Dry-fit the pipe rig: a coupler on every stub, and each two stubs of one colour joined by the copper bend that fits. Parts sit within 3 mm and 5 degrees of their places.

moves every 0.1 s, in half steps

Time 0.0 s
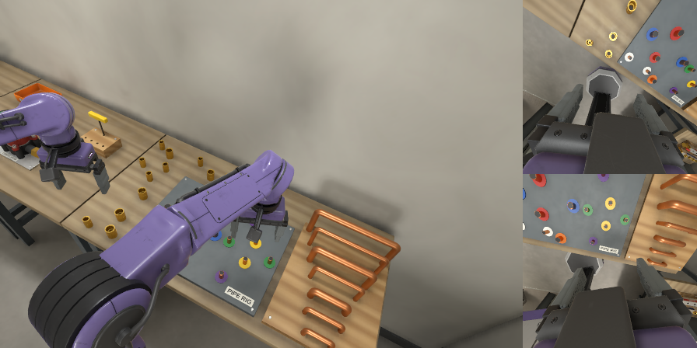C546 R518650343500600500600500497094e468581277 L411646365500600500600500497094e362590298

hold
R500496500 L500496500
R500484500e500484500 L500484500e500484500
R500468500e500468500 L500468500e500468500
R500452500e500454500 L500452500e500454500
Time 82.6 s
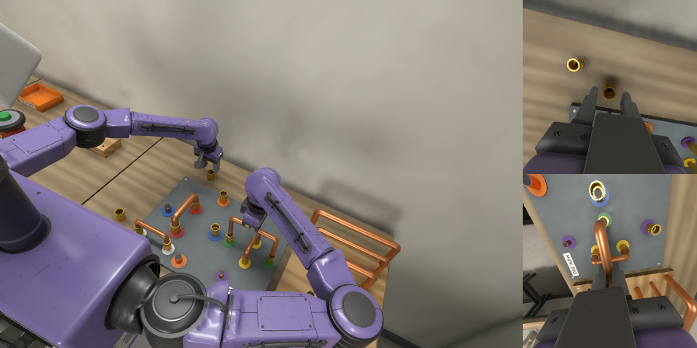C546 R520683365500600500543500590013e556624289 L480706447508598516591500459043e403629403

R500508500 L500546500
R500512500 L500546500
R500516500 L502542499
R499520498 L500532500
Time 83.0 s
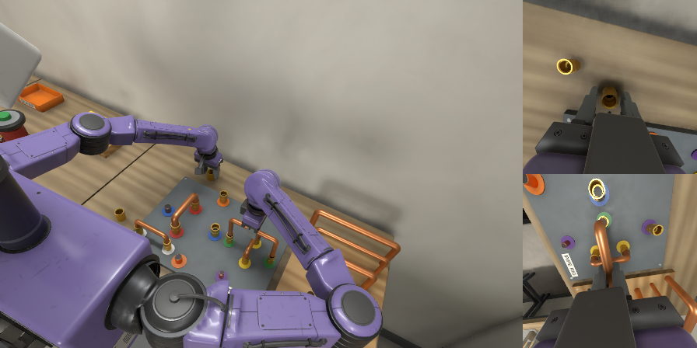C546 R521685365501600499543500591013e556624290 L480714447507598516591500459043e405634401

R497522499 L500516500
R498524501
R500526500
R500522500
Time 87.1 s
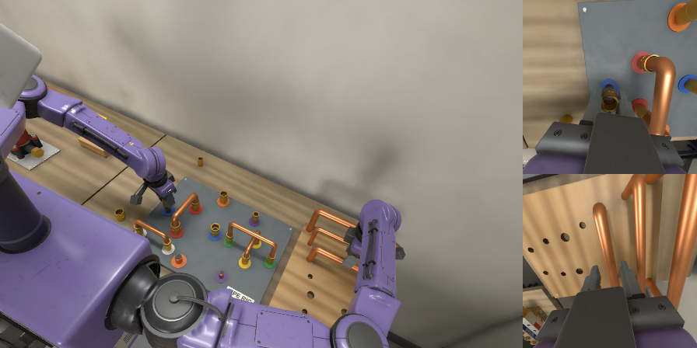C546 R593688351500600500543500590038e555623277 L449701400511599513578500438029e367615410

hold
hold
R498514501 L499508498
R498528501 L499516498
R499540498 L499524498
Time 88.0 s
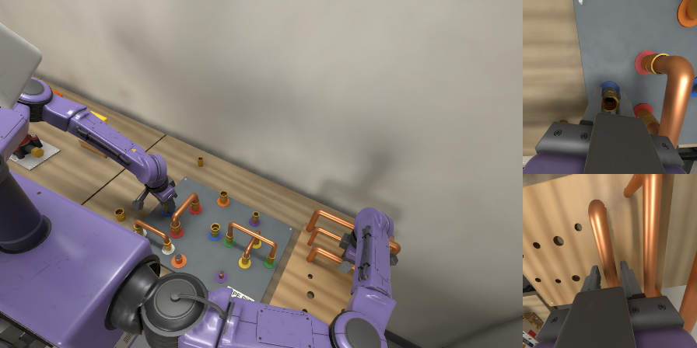C546 R593698351500600500543500590038e555625278 L449708400511599513578500438029e369618410

hold
hold
R500502500502498499462
hold
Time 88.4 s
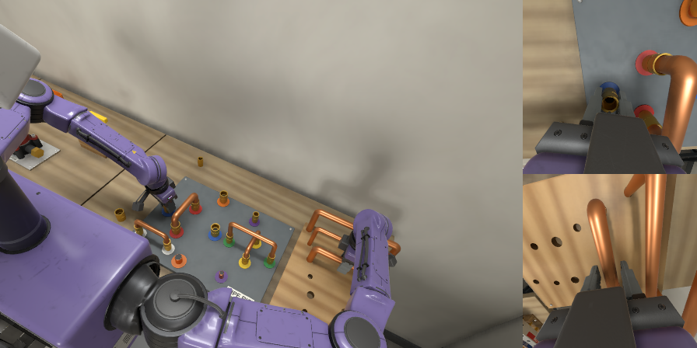C546 R593699351500600500543500590030e555625278 L449709400511599513578500438029e369619410

R500500500500500500500
hold
hold
hold
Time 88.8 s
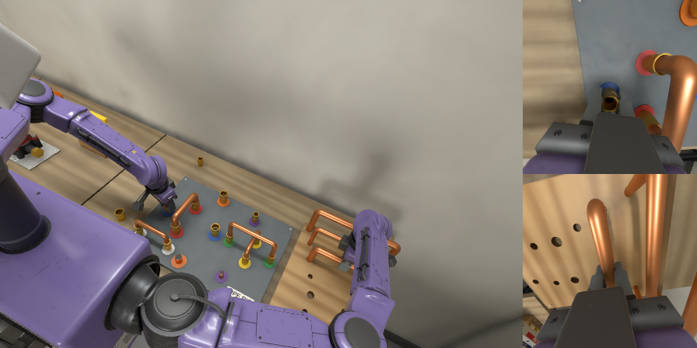C546 R593699351500600500543500590020e555625278 L449709400511599513578500438029e369619410

L499504498500500500515
hold
hold
hold
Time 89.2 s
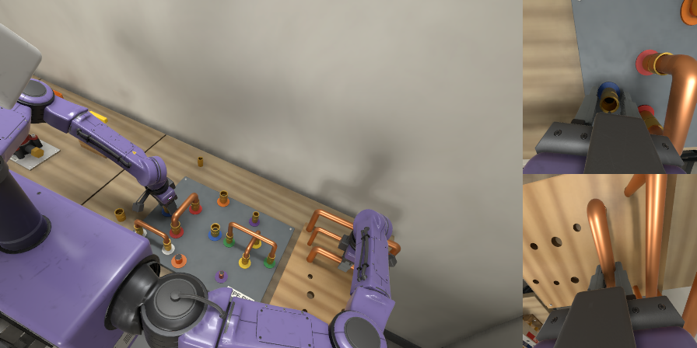C546 R593699351500600500543500590020e555625278 L449709400511599513578500438044e369619410

R500484500 L500490500
R500458500 L500472500e493492499
R494430501 L498452501
R482410504 L496434500
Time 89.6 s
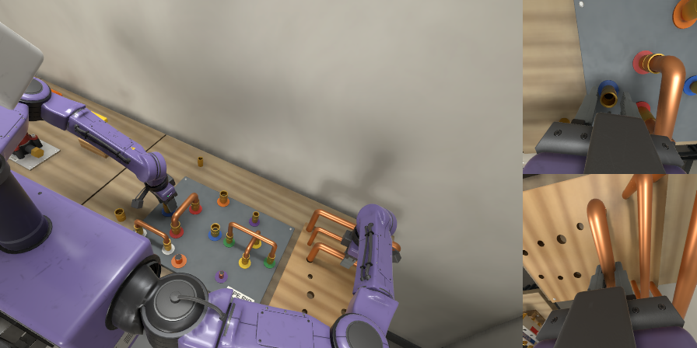C546 R593691351500600500543500590020e555624277 L449704400511599513578500438044e368617410

R463408511 L483432497499498503500
R438418518 L463440491497494504500
R414436525 L441464488494488505500e449476491
R394452533 L427492486492486506500e440496491
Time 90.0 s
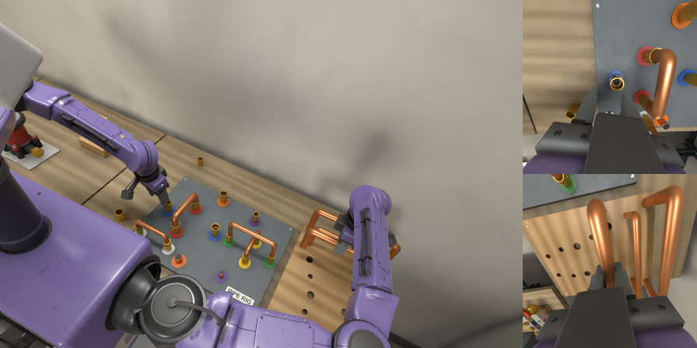C546 R578676355501600500543500590020e555621275 L440694398508599511582500442044e359610409

R380466537 L418516486492484506500e433508490
R375472539e503502516 L417526484492484506500e437514488
R375476539 L417528484492484506500
R377476538 L419528483490484507500
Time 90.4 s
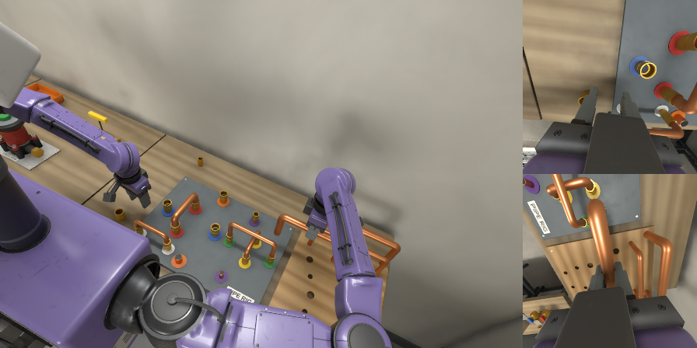C546 R559672362501600500543500590020e555621277 L426699395504600507586500450044e349612407

R377476538 L421528482489484505500
R376476537 L423526483491484504500
R374476538 L433522485493488503500
R376476537e500492566 L447518487494490505500e455514479
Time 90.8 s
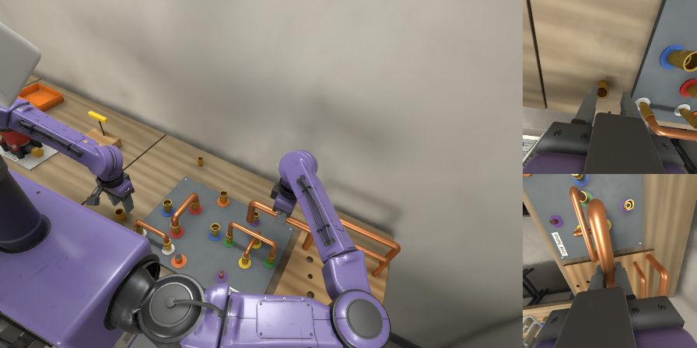C546 R536667369501600500543500590020e556619286 L413703392501600502591499458044e337614402

R376476537e497490574 L465512492e471512485
R378476538e492486581
R378476538e487482586
R378476538
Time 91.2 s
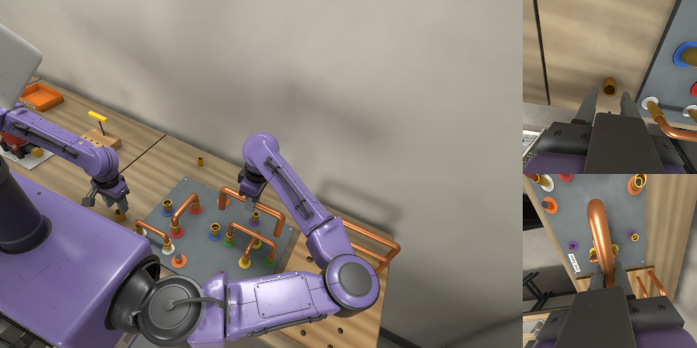C546 R514663376501600500543500590020e555617301 L410704392500600500591500459044e334616400

R378474536
R378474536e464472597 L499500498
R376474537e457472596
R377476538e448472595
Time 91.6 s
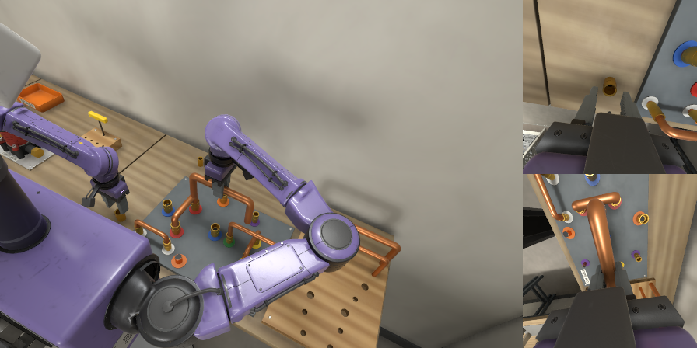C546 R491659382501600500543500590020e549612319 L410704392499600500591501459044e334616400

R380490537e442478592
R386512536e439494586
R407548528e449520570
R438586518e466548549 L500500500
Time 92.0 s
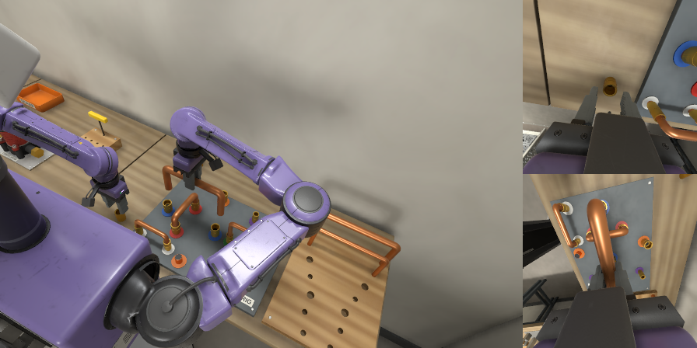C546 R472663389501600499543500590020e538610335 L410704392500600500591500459044e334616400

R471604509
R493598503
R502568499
R502536499
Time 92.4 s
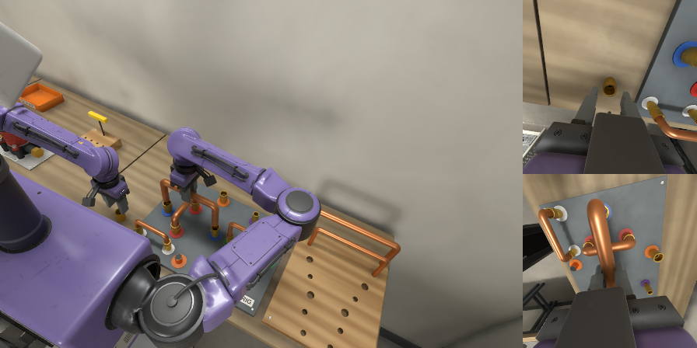C546 R470679389500600500543500590020e536620338 L410704392500600500591500459044e334616400

hold
R500502500
hold
hold
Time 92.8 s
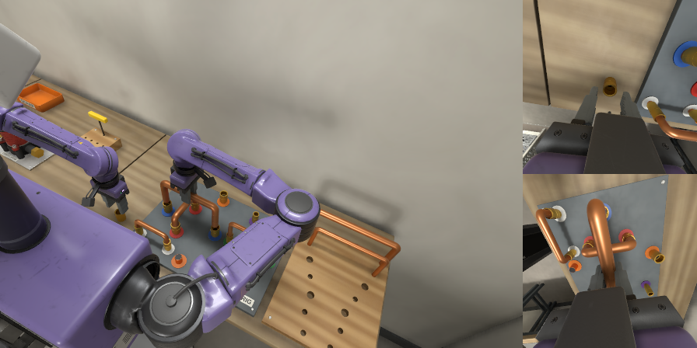C546 R469680389500600500543500590020e536620338 L410704392500600500591500459044e334616400

hold
R501506497 L500516500
R501514497 L500532500
R501524497 L497544499
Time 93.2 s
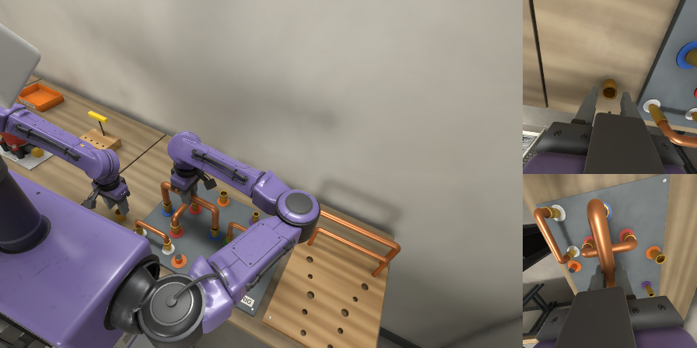C546 R470681389500600500543500590020e536620338 L410708392500600500591500459044e335617401

R502528499 L499546498
R502530499 L499544498
R500528500e498526501 L500538500499498498500
R499518498 L500524500
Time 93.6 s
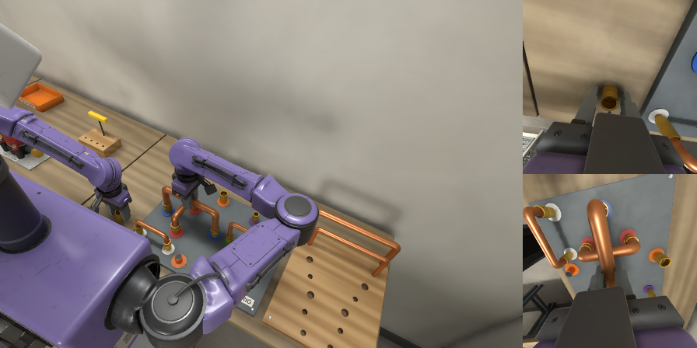C546 R470687389500600500543500590021e536624338 L410716392500600500592500460044e337620402

L500510500
R499502498
L499500498500500500460
L500500500500500500460
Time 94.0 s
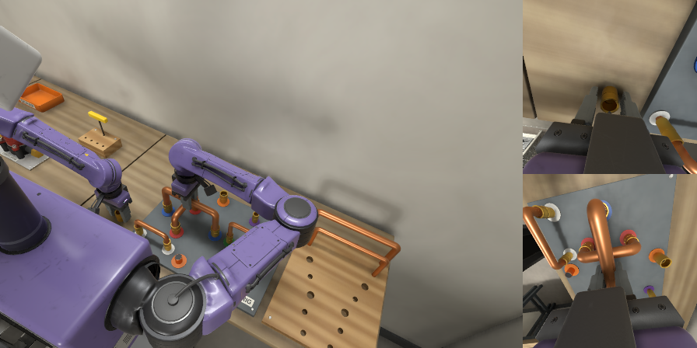C546 R470687389500600500543500590020e536625338 L410716392500600500592500460029e337621402

R500502500 L500500500500500500460
L500500500500500500490
L500500500500500500490
L500500500500500500490
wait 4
R500502500500500500517
hold
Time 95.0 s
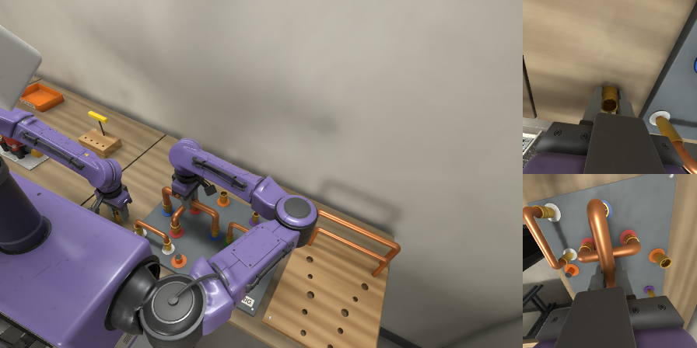C546 R470687389500600500543500590032e536625338 L410716392500600500592500460029e337621402

R500502500
hold
R500482500 L500488500
R500452500 L500470500
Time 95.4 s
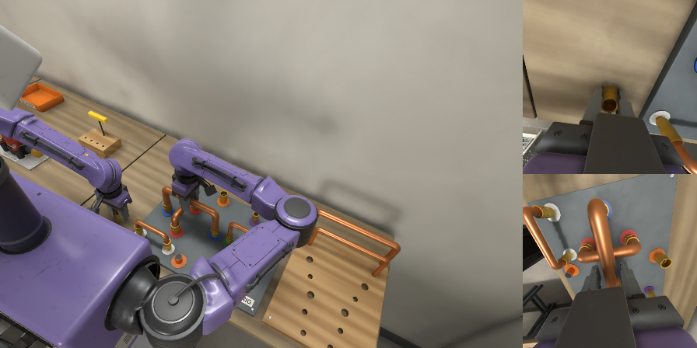C546 R470687389500600500543500590037e536625338 L410716392500600500592500460029e337621402

R521436499 L500444500
R558444492e535476461 L500424500e480470485
R596466488e550494437 L505412496e480470485
R620486487e556506422 L515410490501502502500e489480492
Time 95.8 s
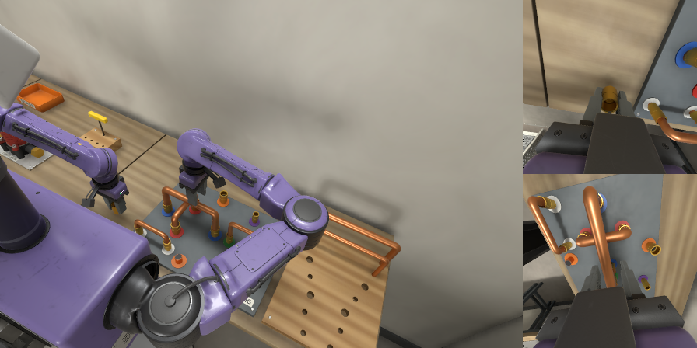C546 R481677388500600500543500590037e544620328 L410701391501600500592499460029e333615399

R629498488e552510418 L529416482501504502500e515462504
R630502489e546512420 L543428473500506500500
R629502488e540508421 L555444463500508500500
R629502488e532508423 L566462453500510500500
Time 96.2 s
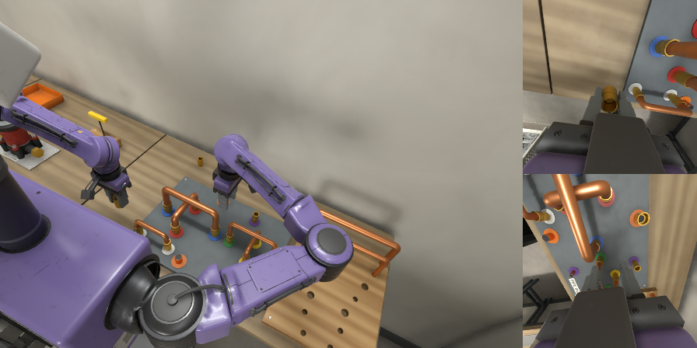C546 R502677386500600500543500590037e550622317 L417690387500600500590500457029e338609402

R629502488e526508428 L574476450500510500500
R629502488 L579484447500510500500
R629502488 L579488447499510498500
R628502486 L579490447499510498500e602482514
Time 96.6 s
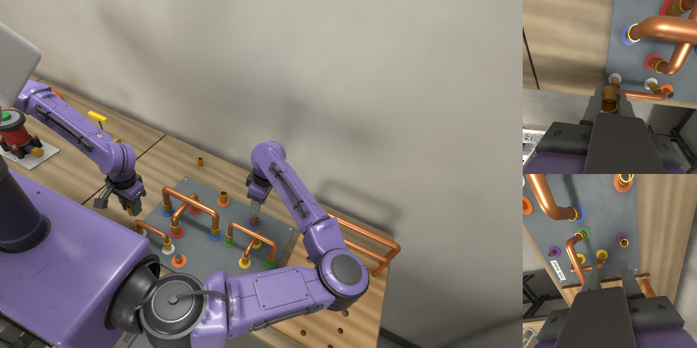C546 R529677383500600500543500590037e555623302 L432686376499600501587501450029e362602407

R626500487 L577488448499510498500e601492508
R626500487 L576490446497510499500
R627500488e503506474 L576488446499512498500
R629502488e502508481 L579490447499512498500
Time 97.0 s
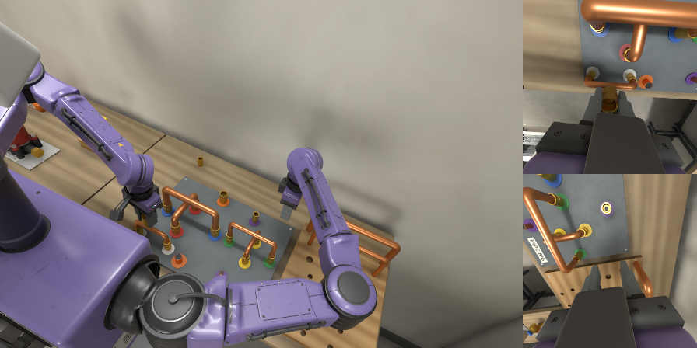C546 R552677381500600500543500590037e556624297 L446684367500600500583500445029e381600407

R629502488e501508488 L579492447499510498500
R629500488 L577496448499510498500
R627500488 L572512451499510498500
R627500488 L565534456499508498500e581530479
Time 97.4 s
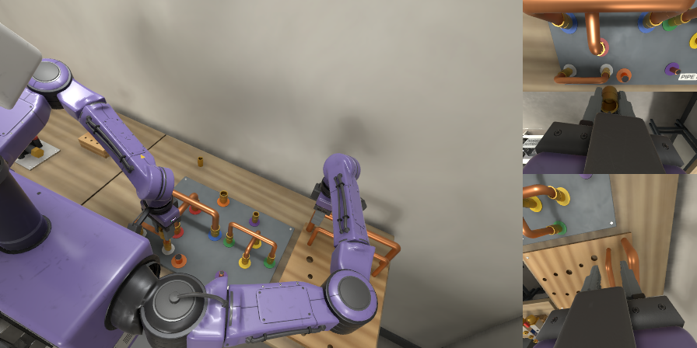C546 R573678379499600500543500590037e556624297 L459684358500600500580500440029e394600403

R625500489 L551558467500506500500e567544486
R626500491 L531574481500504500500e550550489
R616500492 L514574493e532546494
R596500492 L504564500e517540499
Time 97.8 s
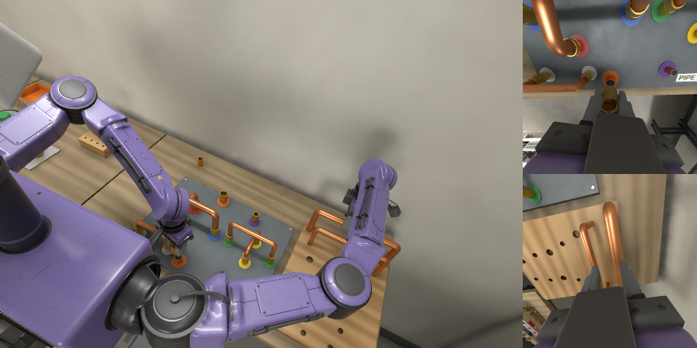C546 R599678376499600500543501590037e554624307 L466697353499600500578501437028e406610401

R566498495 L498544501
L498522501
R510498502
hold
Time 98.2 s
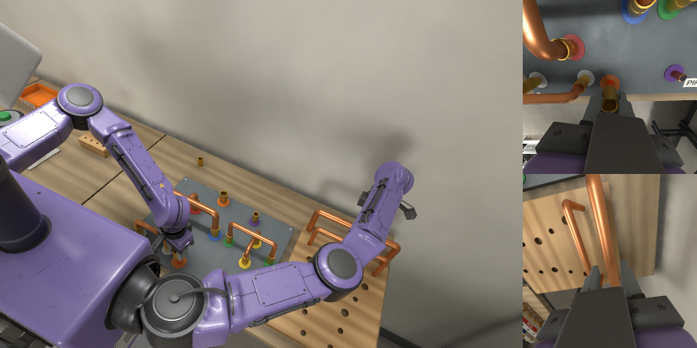C546 R605678376500600500543500590037e553624310 L466701354500600500578500438028e406612401

hold
hold
hold
R498514501 L497506499
R498528501 L497514499
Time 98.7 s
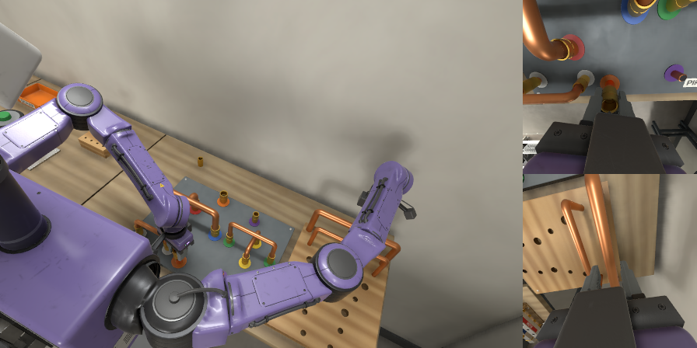C546 R605679376500600500543500590037e553624310 L466702354500600500578500438028e406612401

R498540501 L499524498
R501542502 L500528500
R500540500 L500532500
R500534500 L500530500e504524500
